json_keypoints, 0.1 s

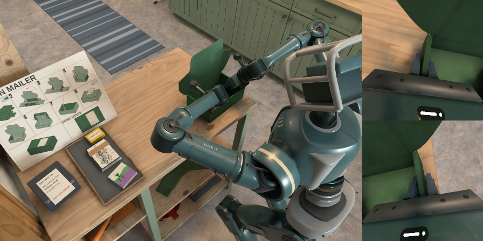R 478 -112 878, 59 2 -80, 2 -100 0, 20. L 481 99 875, 60 -1 -80, -1 -100 0, 13. Base. Camera -89 662 1761, 48 -41 -77, -67 -75 -2
{"right": {"points": [406.7, -113.7, 974.3, 477.4, -91.6, 877.8, 478.4, -131.9, 877.7]}, "left": {"points": [409.6, 99.4, 971.8, 481.0, 82.3, 875.4, 481.2, 115.2, 875.4]}, "base": [0.0, 0.0, 0.000]}

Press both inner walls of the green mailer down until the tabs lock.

{"right": {"points": [405.8, -111.2, 976.5, 478.4, -90.5, 881.3, 478.9, -128.8, 881.1]}, "left": {"points": [409.4, 98.5, 963.8, 482.0, 82.4, 868.2, 482.1, 115.3, 868.4]}, "base": [0.0, -0.1, 0.000]}
